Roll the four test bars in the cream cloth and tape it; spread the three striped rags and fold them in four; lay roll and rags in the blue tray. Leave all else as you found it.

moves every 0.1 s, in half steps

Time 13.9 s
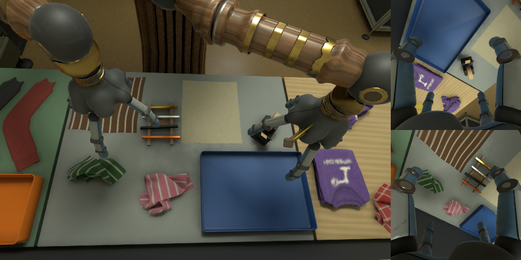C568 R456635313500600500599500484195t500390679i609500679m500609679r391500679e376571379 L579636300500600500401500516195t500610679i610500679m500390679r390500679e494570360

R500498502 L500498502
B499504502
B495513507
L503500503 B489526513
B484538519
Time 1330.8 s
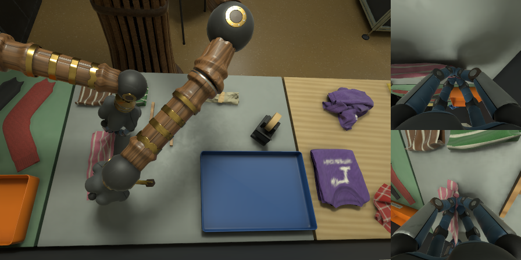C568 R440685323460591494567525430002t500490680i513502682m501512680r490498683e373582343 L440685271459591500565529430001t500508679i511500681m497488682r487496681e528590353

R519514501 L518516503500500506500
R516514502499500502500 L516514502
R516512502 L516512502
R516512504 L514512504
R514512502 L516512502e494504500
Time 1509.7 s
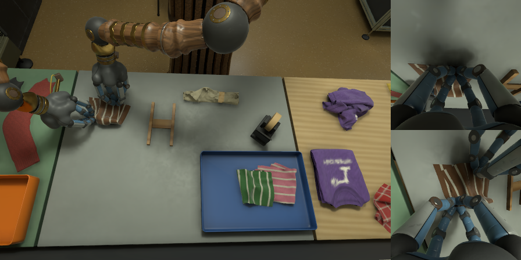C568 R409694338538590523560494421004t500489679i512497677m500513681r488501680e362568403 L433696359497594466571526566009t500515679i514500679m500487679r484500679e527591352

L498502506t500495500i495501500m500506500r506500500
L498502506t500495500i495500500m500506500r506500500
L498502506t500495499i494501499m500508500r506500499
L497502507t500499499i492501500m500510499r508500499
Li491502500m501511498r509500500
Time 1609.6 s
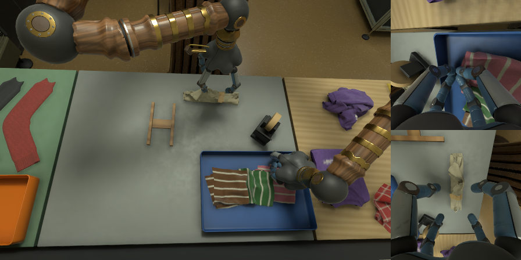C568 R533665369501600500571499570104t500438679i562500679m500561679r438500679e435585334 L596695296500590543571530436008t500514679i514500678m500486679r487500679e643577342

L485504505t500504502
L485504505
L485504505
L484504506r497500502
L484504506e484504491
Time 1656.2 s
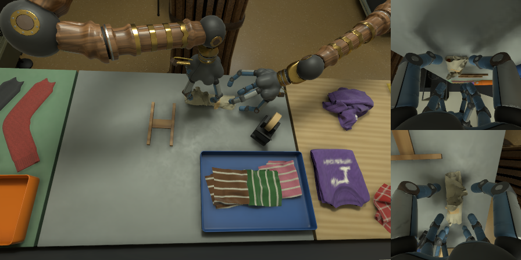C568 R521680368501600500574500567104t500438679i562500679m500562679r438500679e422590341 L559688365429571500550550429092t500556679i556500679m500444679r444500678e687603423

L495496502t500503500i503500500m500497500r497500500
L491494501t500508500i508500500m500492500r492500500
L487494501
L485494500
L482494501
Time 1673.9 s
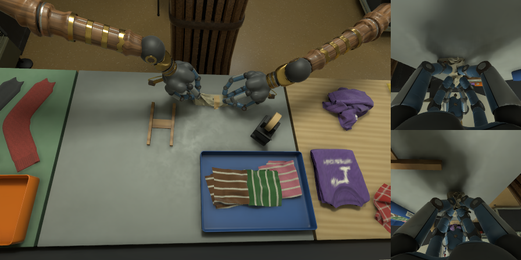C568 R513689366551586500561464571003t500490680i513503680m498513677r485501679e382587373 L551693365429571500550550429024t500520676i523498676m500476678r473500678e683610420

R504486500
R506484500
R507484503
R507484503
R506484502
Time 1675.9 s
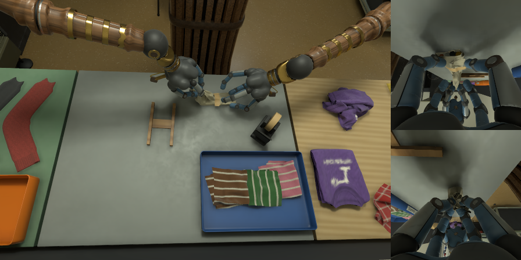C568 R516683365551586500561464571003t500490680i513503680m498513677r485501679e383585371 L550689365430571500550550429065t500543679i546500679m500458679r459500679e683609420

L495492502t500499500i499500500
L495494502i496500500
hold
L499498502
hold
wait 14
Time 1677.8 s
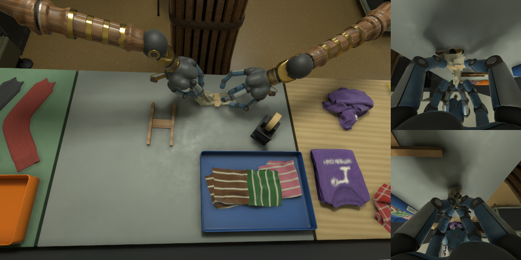C568 R516683365551586500561464571003t500490680i513503680m498513677r485501679e383585371 L550688365429571500550550429064t500542679i542500679m500458679r459500679e683609419

L495496502499500497500t500506500i506500500m500494500r494500500
L490494502500498496500t500511500i511500500m500489500r488500500
L488494504499498491500t500515500i516500500m500484500r484500500
L485496505500498489500t500517500i518500500m500482500r482500500
L481494505500496489500t500513500i514500500m500486500r486500500
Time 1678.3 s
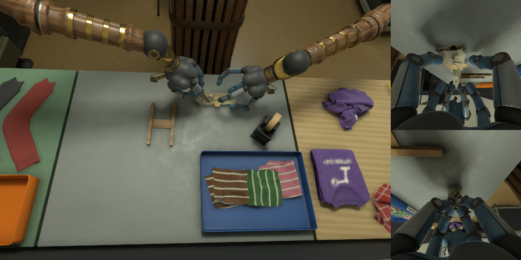C568 R516683366551586500561464571003t500490680i513503680m498513677r485501679e383585371 L547687366434575499554547430096t500558679i558500679m500442679r443500679e681611418

L481494503500496489500
L481496503499496487500
L481496503499496487500
L480498502501494487500
L480500502501496487500
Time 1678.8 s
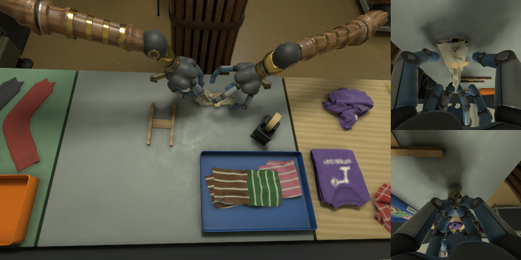C568 R516683365551586500561464571003t500490680i513503680m498513677r485501679e383585371 L543686366442581497561541432111t500566679i566500679m500435679r435500679e676618414

L478500502501496487500e466534482
L478502502501496487500e465534481
L481504503499494487500
L486504503499494487500
L492506503
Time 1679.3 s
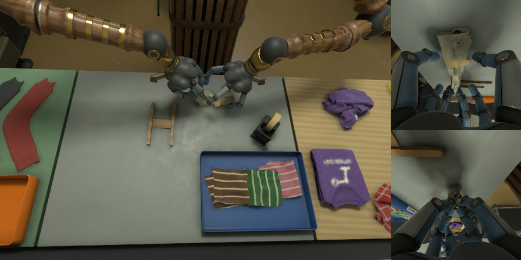C568 R516683365551586500561464571003t500490680i513503680m498513677r485501679e383585371 L538688366453588495569533436112t500566679i566500679m500434679r435500679e667626409

L497510503
L499514502
L499514502
L499514502
L499510502
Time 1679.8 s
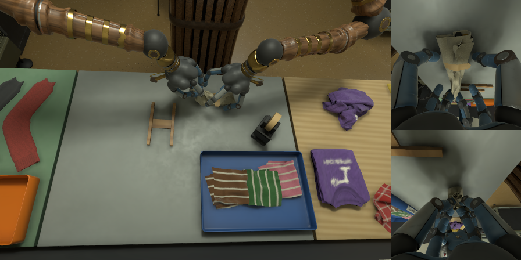C568 R516683366551586500561464571003t500490680i513503680m498513677r485501679e383585371 L537691366453588494570533436112t500566679i566500679m500434679r435500679e666627409

L499504502
L499502502
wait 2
L502504501t500495500i494500500m500506500r506500500
L504506502t500489500i489500500m500511500r511500500
L503508503t500488500i488501500m500512500r512500500
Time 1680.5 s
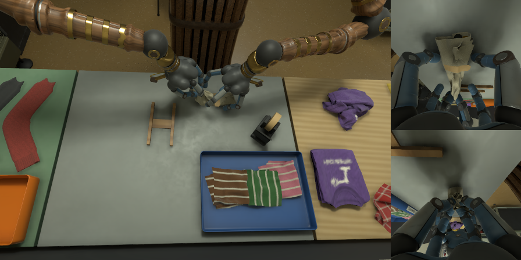C568 R516683365551586500561464571003t500490680i513503680m498513677r485501679e383585371 L537692366454589494570532436101t500560679i560499679m500439679r439500679e666627409

L503506503t500493500i494501500m500507500r507500500
L506502502i494501499m500506499r506500499
L506502502t500494499i490501498m500510498r511500498
L506502502t500492498i487500497m500513497r513500497
L504502502t500492498i488500497m500511497r511500497
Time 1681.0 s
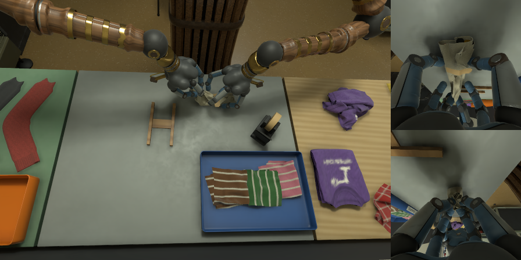C568 R516683365551586500561464571003t500490680i513503680m498513677r485501679e383585371 L538693366454588494570533436076t500549678i548499678m500454677r455500677e667626410

L504502502t500492498i490501498m500508498r508500498
L504502502t500494499i493503499m500503500r503500500
Lt500496500i496503500m500499501r499500501
L503500503t500498500i497504500m500497502r496500502
Lt500498500i498504500m500496502
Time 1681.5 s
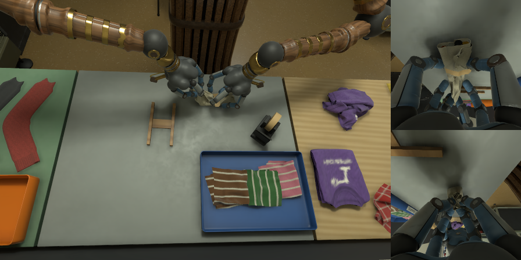C568 R516683365551586500561464571003t500490680i513503680m498513677r485501679e383585371 L539693366453588494570533436068t500546678i545496678m500459676r460500677e668625410

Lt500499500r497500501
Li499504500m500497501r497500501
hold
Lm500498501
Li499504500r499500500
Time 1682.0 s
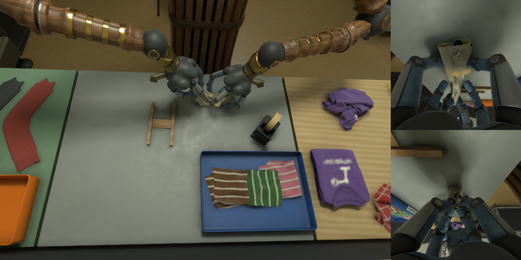C568 R516683365551586500561464571003t500490680i513503680m498513677r485501679e383585371 L539693366453588494570533436071t500547678i546496678m500455678r456500678e668625410

Lt500500501i500504500r499500500
Lm500499500
hold
hold
hold
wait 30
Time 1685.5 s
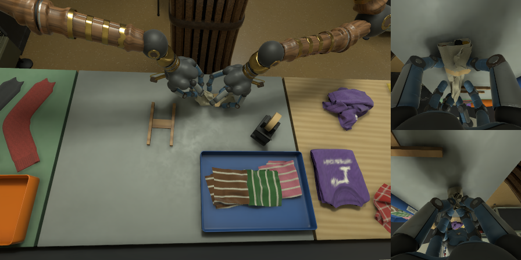C568 R516683366551586500561464571003t500490680i513503680m498513677r485501679e383585371 L539693366454588494570532436073t500546679i547497678m500454679r455500678e668625410

L502504501
L502506501
L504508502
R499496502
R499492502 Lt500501500
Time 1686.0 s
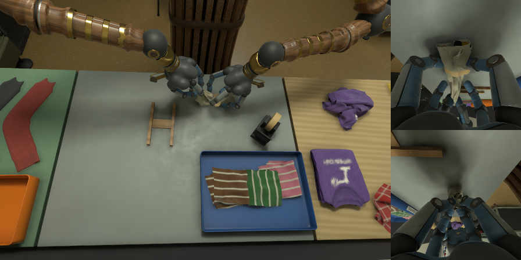C568 R515683366551586500561464571003t500490680i513503680m498513677r485501679e383585371 L540694366454588494570532436071t500545678i547496678m500454679r455500678e668625410

R498488499
R498488499
R498488499
R497490501 L501506503
R497490501 Li498504500
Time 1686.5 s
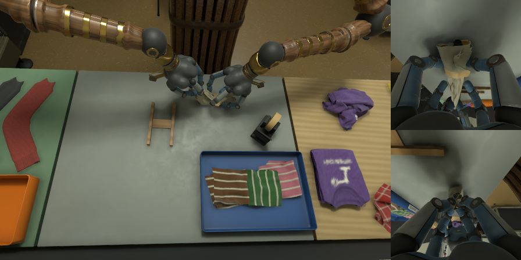C568 R515680365551586500561464571003t500490680i513503680m498513677r485501679e382583370 L540694366454588494570532436071t500545678i548496678m500454679r455500678e668625410

hold
hold
hold
L505506504t500500501i495504500m500502500r502500500
L507506503t500493499i486504497m500511497r511500497
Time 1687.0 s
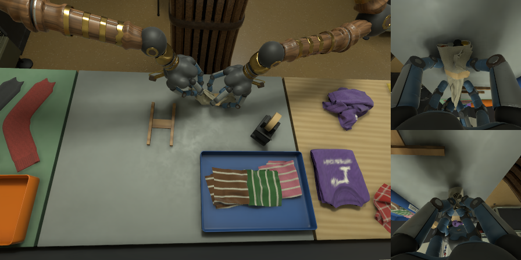C568 R515680365551586500561464571003t500490680i513503680m498513677r485501679e382582370 L540694366454588494570532436069t500544678i547495679m500455679r456500678e668625410

L507506503t500486496i476505492m500522492r521500493
L506506502t500481492i468506487m500528488r527500488
L505506504t500481492i470508488r521500491e500504506
R498496504 Lt500482493i476510491m500511496e500504506
L503504503t500488496m500505499r507500498
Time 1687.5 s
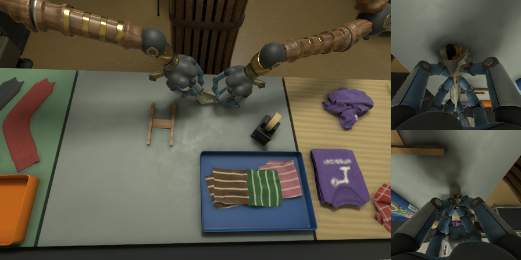C568 R515680365551586500561464571003t500490680i513503680m498513677r485501679e382582370 L541695367453588494569533436026t500528673i521495670m500483668r480500669e669625411

L504504502t500491498i490505497m500505500r508500498
L504504502t500491497i490505497m500506499r509500497
Lt500490496i489505496m501507498r511500496
Lt500491497i491505497m501505499r509500497
Lt500494498i495506499m501501501r504500499
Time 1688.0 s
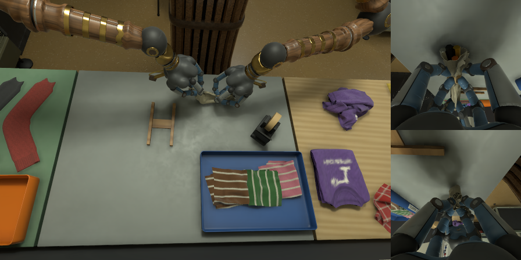C568 R515680365551586500561464571003t500490680i513503680m498513677r485501679e382582370 L541694367453588494569533436024t500527675i520494672m499483670r481500672e670624412

Lt500497500i499506501m501497503r500500501
Lt500499501i502506503m501494505r497500503
Lt500501501i504506503m501492505r495500503
Lt500501501i505506503m500493505r495500503
Lt500501501i506506504m500494504
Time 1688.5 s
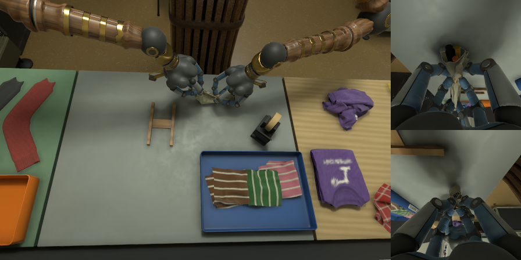C568 R515680365551586500561464571003t500490680i513503680m498513677r485501679e382582370 L542694367453588495569533436033t500529677i521494673m500476675r474499676e670624412

Lt500501501i507506504m500495503r497501502
Lm500495502
Lr498501501
Lt500501501i508506505m500496502
hold
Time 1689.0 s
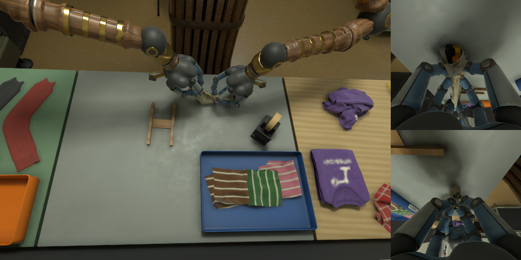C568 R515680365551586500561464571003t500490680i513503680m498513677r485501679e382582370 L542694367453588495570533436038t500530678i521494674m500473677r471500678e670624411

Lr499500500
hold
hold
hold
Lr500500501
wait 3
Lt500499500
hold
hold
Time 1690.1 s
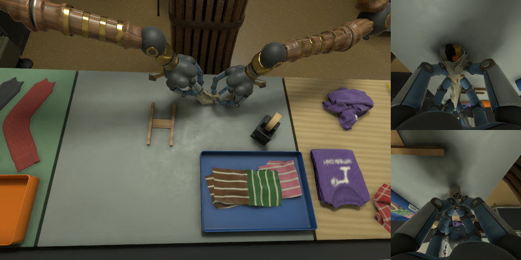C568 R515680365551586500561464571003t500490680i513503680m498513677r485501679e382582370 L542694367453588495570533436040t500531679i521494674m500471678r470500679e670624411

hold
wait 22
Lt500493501i495506500
Lt500492500i495507500
Lt500492500i495508500
Lt500491499i495508500
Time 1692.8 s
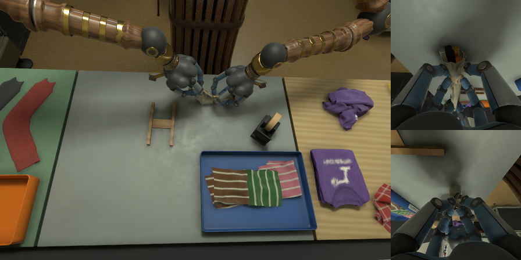C568 R515680365551586500561464571003t500490680i513503680m498513677r485501679e382582370 L542694366454588495570533436037t500527681i518494674m500471678r470500679e670624411

Lt500491499i495508500
Lt500490499i495508500
Li495508500
Lt500490498i495508500
Lt500490498i495508500
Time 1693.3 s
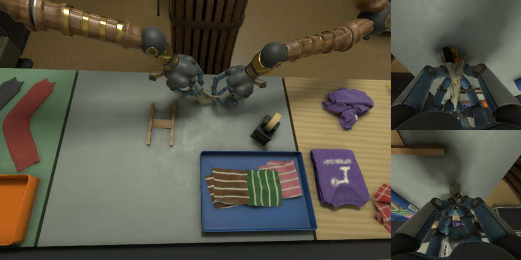C568 R515680365551586500561464571003t500490680i513503680m498513677r485501679e382582370 L542694366454588494570532436033t500523683i516491676m500471678r470500679e670624412

hold
hold
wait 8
R497500501 L497504503t500502495i508512502m500507501r509500500
R496502500 Lt500506493i515513502m500501501r505501500
R496504500 L498502504t500514493i523514502m500495500r498501500
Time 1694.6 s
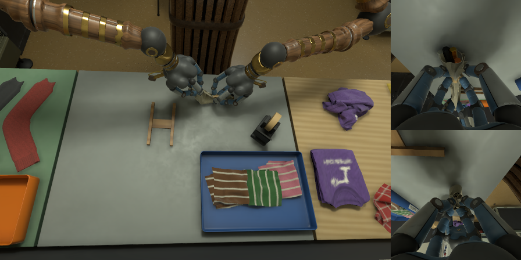C568 R514680365551586500561464571003t500490680i513503680m498513677r485501679e382582371 L541694367453588495569533436031t500524680i518492676m500474679r473500680e670624412

R495504502 L503500503t500521494i531513502m500486499r488500499
R493506501 L504500502t500520499i538510502m500482499r480500498
R492506499 Lt500515502i543510502m500482500r480500499
R492506499 L502504501t500507503i541509503r487500500
R492508499 L504504502i538509505
